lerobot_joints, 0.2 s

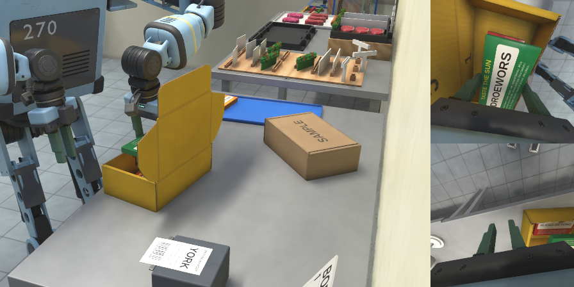R joints 92 48 -100 130 -121 78 -115, 366 -173 131, 20 4 -98, -37 93 -4, 26. L joints 97 14 -103 94 -98 85 3, 419 45 117, -3 16 -99, -98 -20 0, 81. Torso joints 489. Base. Camera 1294 -691 659, -60 67 -44, 73 68 2
{"right_j1.pos": 91.6, "right_j2.pos": 47.9, "right_j3.pos": -99.8, "right_j4.pos": 130.1, "right_j5.pos": -120.9, "right_j6.pos": 77.7, "right_j7.pos": -115.5, "right_grip.pos": 24, "left_j1.pos": 96.6, "left_j2.pos": 13.6, "left_j3.pos": -102.7, "left_j4.pos": 93.7, "left_j5.pos": -98.2, "left_j6.pos": 85.3, "left_j7.pos": 3.4, "left_grip.pos": 74, "t1.pos": 489.4, "forward.pos": 0.0, "left.pos": 0.0, "turn_left.pos": 0.0}

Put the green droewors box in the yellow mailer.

{"right_j1.pos": 91.6, "right_j2.pos": 47.9, "right_j3.pos": -99.8, "right_j4.pos": 130.0, "right_j5.pos": -120.8, "right_j6.pos": 77.7, "right_j7.pos": -115.5, "right_grip.pos": 24, "left_j1.pos": 93.7, "left_j2.pos": 12.8, "left_j3.pos": -104.4, "left_j4.pos": 90.2, "left_j5.pos": -100.7, "left_j6.pos": 82.7, "left_j7.pos": 1.8, "left_grip.pos": 72, "t1.pos": 489.3, "forward.pos": 0.0, "left.pos": -0.2, "turn_left.pos": 0.0}
